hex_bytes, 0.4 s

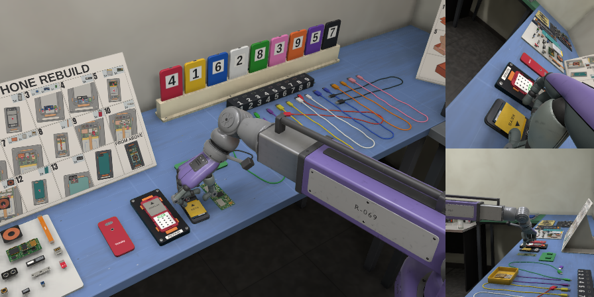R -40 825 796, -1 100 -1, -88 -2 -48, 22, tips 16 19 106, 17 77 105, 6 36 86, -9 32 78, -18 32 70. Base. Camera 851, 2 63 78, 100 -3 0

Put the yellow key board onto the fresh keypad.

804800896800800800C36800800800800800800800800800800800800800800800800800800
